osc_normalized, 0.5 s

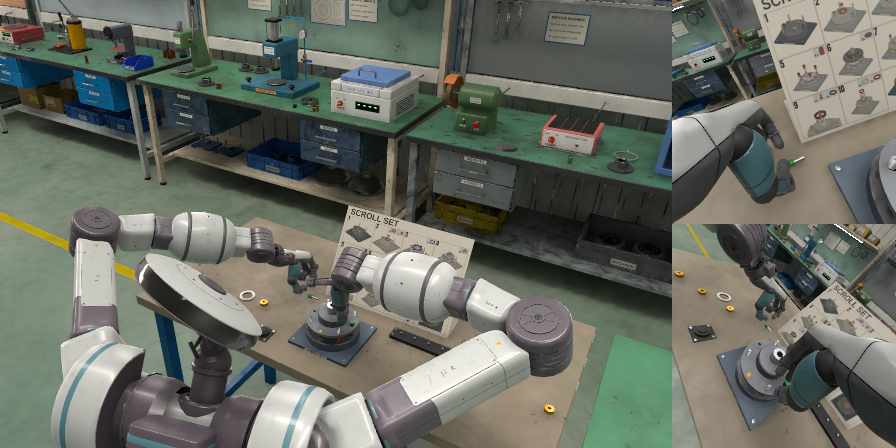R 625 -123 140, 0 0 -100, 95 31 0, 17, tips 22 39 153, 33 76 155, 9 77 155. L 839 51 39, -2 -28 -96, -98 20 -3, 10, tips 24 -36 133, 26 -80 135, 9 -54 93. Base. Camera -525 -457 1104, 83 25 -50, 29 -96 0

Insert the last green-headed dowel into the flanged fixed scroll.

[0.000, 0.000, 0.000, 0.000, 0.000, 0.000, 0.72, 0.000, 0.000, 0.000, 0.000, 0.000, 0.000, 0.000, 0.000, 0.000, 0.002, 0.007, -0.048, -0.020, 0.050, 0.116, 0.83, 0.000, 0.000, 0.000, 0.000, 0.000, 0.000, 0.000, 0.000, 0.000, 0.000, 0.000, 0.000]
